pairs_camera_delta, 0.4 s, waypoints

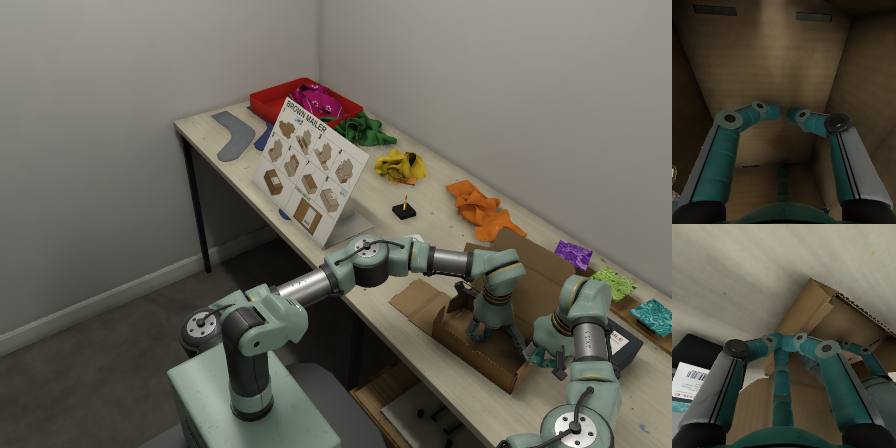R 435 290 1099, -5 65 76, -70 -57 44, 0, tips 0 -9 146, 4 2 143, -8 1 145. L 360 271 1216, 7 75 65, 23 -65 72, 69, tips 0 12 145, 15 -3 144, -85 -51 137. Base. Camera 984, 3 -77 -63

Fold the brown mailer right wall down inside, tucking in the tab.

R: position x=-1 y=+1 z=+4 rotation rx=-0.2 ry=-0.3 rz=+0.0 thumb thumb_x=+0 thumb_y=+6 thumb_z=-3 index index_x=-7 index_y=-2 index_z=-1 middle middle_x=+6 middle_y=+1 middle_z=-2 | L: position x=+1 y=+14 z=+4 rotation rx=-0.5 ry=+0.5 rz=+1.3 grip=+17 thumb thumb_x=+0 thumb_y=+7 thumb_z=+5 index index_x=-2 index_y=-9 index_z=+4 middle middle_x=-9 middle_y=-14 middle_z=-12 | base forward=+0 left=+0 turn_left=+0.0
